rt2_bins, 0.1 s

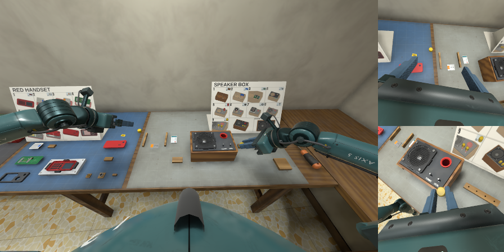R 458 -238 135, 43 48 -77, 73 -68 -2, 21. L 509 297 218, 68 -19 -71, -25 -97 3, 110. Base. Head 0 43. Camera 112 0 565, 73 0 -68, 0 -100 0

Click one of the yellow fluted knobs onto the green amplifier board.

0 134 135 125 128 128 128 255 128 128 128 128 128 128 0 128 128 128 128 128
